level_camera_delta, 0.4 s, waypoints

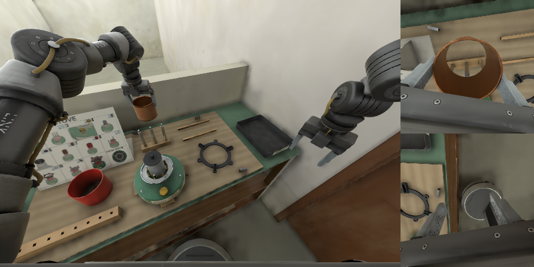R 359 368 269, 0 100 0, 64 0 -77, 79. L -288 375 584, -1 99 13, 100 0 6, 102. Base. Head 0 45. Camera 652, 0 71 70, 100 0 0

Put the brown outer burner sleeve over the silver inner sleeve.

R499499499500500500500 L554467343500500500492 B500500500
